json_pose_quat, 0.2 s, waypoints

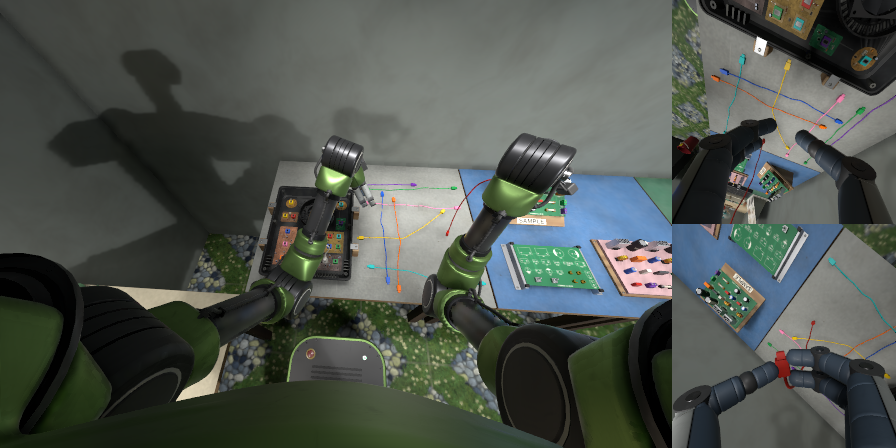R 503 -391 356, 31 -27 -91, -62 67 -41, 8, tips 0 -14 128, 12 11 131, -12 11 130. L 556 -58 219, -2 -41 -91, 95 29 -15, 28, tips 0 21 146, 12 -17 147, -12 -31 147. Base. Camera 102 2 792, 52 3 -85, 6 -100 0
{"right": {"position": [0.503, -0.391, 0.356], "rotation": [0.094, -0.361, 0.908, -0.188], "gripper": 0.008, "thumb": [0.000, -0.014, 0.128], "index": [0.012, 0.011, 0.131], "middle": [-0.012, 0.011, 0.130]}, "left": {"position": [0.556, -0.058, 0.219], "rotation": [0.115, 0.569, 0.795, -0.175], "gripper": 0.028, "thumb": [0.000, 0.021, 0.146], "index": [0.012, -0.017, 0.147], "middle": [-0.012, -0.031, 0.147]}, "base": [0.000, 0.000, 0.000]}

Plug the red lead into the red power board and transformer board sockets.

{"right": {"position": [0.513, -0.331, 0.389], "rotation": [0.095, -0.362, 0.908, -0.187], "gripper": 0.000, "thumb": [0.000, -0.008, 0.125], "index": [0.012, 0.006, 0.128], "middle": [-0.012, 0.007, 0.128]}, "left": {"position": [0.556, -0.097, 0.176], "rotation": [0.096, 0.592, 0.784, -0.162], "thumb": [0.000, 0.022, 0.146], "index": [0.012, -0.016, 0.146], "middle": [-0.012, -0.031, 0.146]}}
